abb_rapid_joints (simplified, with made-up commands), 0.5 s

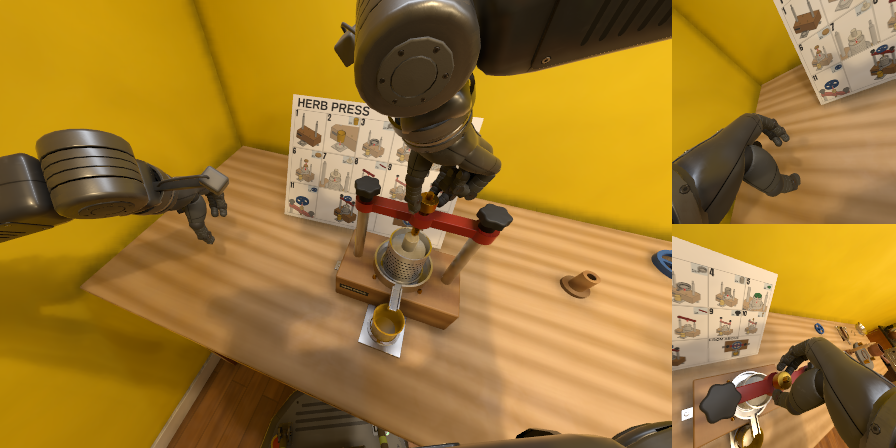R joints 152 25 -116 121 116 -101 144, 340 -154 257, 0 1 -100, 39 -92 -1, 27, tips 13 26 124, 23 69 126, 6 68 126, -10 42 56, -22 42 51. L joints 103 60 -87 133 65 -84 73, 420 203 143, 0 0 -100, -100 0 0, 52, tips 15 -13 125, 24 -80 126, 7 -80 125, -10 -40 66, -22 -40 60. Torso joints 261. Base. Head -5 45. Camera 106 -5 487, 65 -6 -76, -8 -100 1
T_ROB_R: MoveAbsJ [152.1,25.3,-115.6,121.0,116.5,-101.2,143.7], v10, fine, tool0;
T_ROB_R: g_MoveTo 27.1;
T_ROB_R: Set_thumb [12.6,26.3,124.4];
T_ROB_R: Set_index [23.4,69.1,125.7];
T_ROB_R: Set_middle [5.6,67.9,126.0];
T_ROB_R: Set_ring [-9.7,41.9,56.0];
T_ROB_R: Set_little [-21.8,41.7,50.6];
T_ROB_L: MoveAbsJ [103.1,60.3,-87.1,132.6,65.2,-83.9,73.2], v10, fine, tool0;
T_ROB_L: g_MoveTo 51.5;
T_ROB_L: Set_thumb [14.6,-13.4,124.7];
T_ROB_L: Set_index [23.6,-79.8,125.7];
T_ROB_L: Set_middle [6.6,-80.1,125.4];
T_ROB_L: Set_ring [-10.1,-40.0,65.9];
T_ROB_L: Set_little [-21.8,-39.5,59.6];
Set_torso [261.2];
Set_base [0.0,0.0,0.0];
Set_head [-4.7,45.4];

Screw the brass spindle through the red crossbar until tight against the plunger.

T_ROB_R: MoveAbsJ [147.3,49.6,-104.5,135.4,97.0,-83.3,87.2], v200, fine, tool0;
T_ROB_R: g_MoveTo 35.8;
T_ROB_R: Set_thumb [14.3,21.3,124.4];
T_ROB_R: Set_index [23.4,72.1,125.7];
T_ROB_R: Set_middle [6.8,71.8,125.1];
T_ROB_R: Set_ring [-9.7,40.9,62.0];
T_ROB_R: Set_little [-22.0,40.4,55.8];
T_ROB_L: Set_thumb [14.7,-13.5,124.7];
T_ROB_L: Set_index [23.6,-79.9,125.7];
T_ROB_L: Set_ring [-10.2,-39.9,65.9];
T_ROB_L: Set_little [-21.9,-39.7,59.1];
Set_head [-4.8,45.4];
